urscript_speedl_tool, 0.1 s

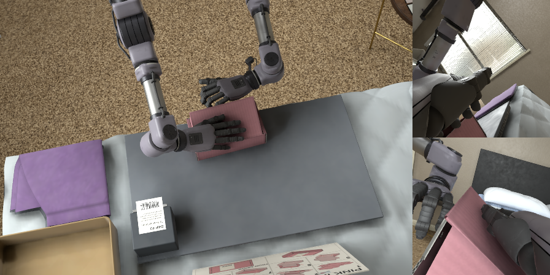R -108 1460 817, 29 87 40, 95 -32 1, 29, tips 53 104 74, 30 144 97, 5 154 102, -20 144 99, -38 94 107. L -112 1464 935, -63 73 -26, 66 68 31, 0, tips 65 -95 80, 24 -81 105, 5 -84 111, -14 -78 106, -33 -68 91. Base. Camera 2216, -8 87 48, 100 9 0

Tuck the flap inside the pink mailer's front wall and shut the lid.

speedl(in_tool([0.000, 0.000, 0.000, 0.00, 0.00, 0.00]), a=5) # right
rq_move(176) # right
set_thumb([0.000, 0.000, 0.000]) # right
set_index([0.000, 0.000, 0.000]) # right
set_middle([0.000, 0.000, 0.000]) # right
set_ring([0.000, 0.000, 0.000]) # right
set_little([0.000, 0.000, 0.000]) # right
speedl(in_tool([-0.062, 0.014, 0.023, -0.01, -0.45, 0.39]), a=5) # left
rq_move(255) # left
set_thumb([0.000, 0.000, 0.000]) # left
set_index([0.000, 0.000, 0.000]) # left
set_middle([0.000, 0.000, 0.000]) # left
set_ring([0.000, 0.000, 0.000]) # left
set_little([0.000, 0.000, 0.000]) # left
set_base([0.000, 0.000, 0.00])
